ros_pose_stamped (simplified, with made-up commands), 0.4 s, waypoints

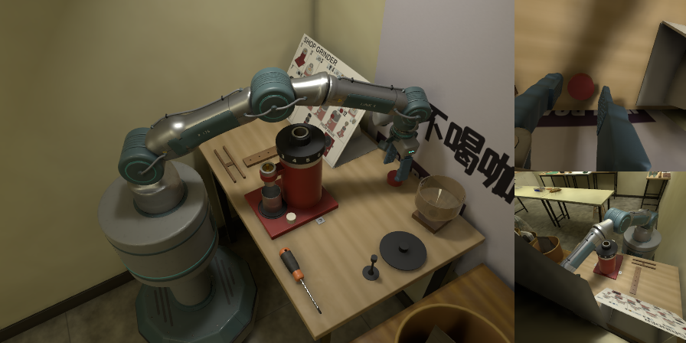R 746 -158 66, -2 16 -99, 4 99 16, 59. Base. Camera 157 -874 980, 15 67 -73, 94 -32 -10
pose: {position: {x: 0.7461, y: -0.1579, z: 0.0658}, orientation: {x: -0.020, y: -0.996, z: -0.082, w: 0.009}}
gripper: {position: 0.0587}
base: {forward: 0.0000, left: 0.0000, turn_left: 0.000}

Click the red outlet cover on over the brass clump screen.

pose: {position: {x: 0.7567, y: -0.1580, z: 0.0323}, orientation: {x: -0.003, y: -0.997, z: -0.072, w: 0.001}}
base: {forward: 0.0002, left: 0.0002, turn_left: 0.000}
